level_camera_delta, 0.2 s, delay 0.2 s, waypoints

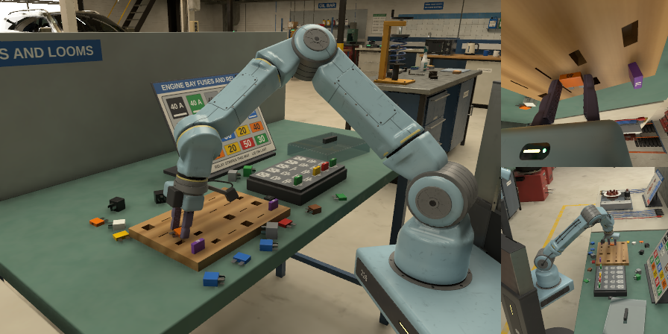R -136 394 737, -17 98 -12, 59 0 -81, 35. Base. Camera 429, 0 33 95, 100 0 0

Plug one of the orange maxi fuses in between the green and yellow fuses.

R501498500495500507500 B500501500
